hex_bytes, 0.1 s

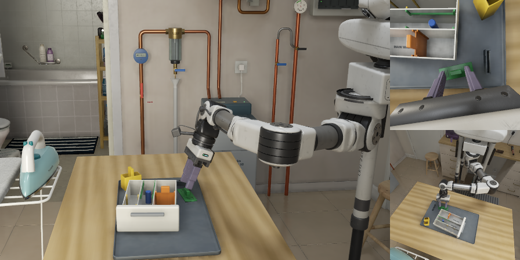R -18 554 1341, -34 93 -10, -29 0 96, 45. Camera 604, 0 28 96, 100 -1 0

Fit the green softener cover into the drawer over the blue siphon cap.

7DD801844800800800984
